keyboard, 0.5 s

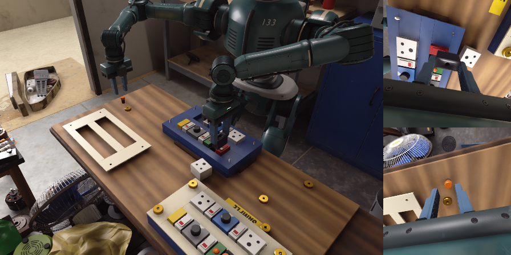R -289 596 1025, 0 100 0, 73 1 69, 32. L 81 546 668, 1 100 -2, -71 -1 -71, 44. Base. Camera 672, 0 61 79, 100 0 0

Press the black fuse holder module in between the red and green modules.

L> a1 f18 w31 e2 x9
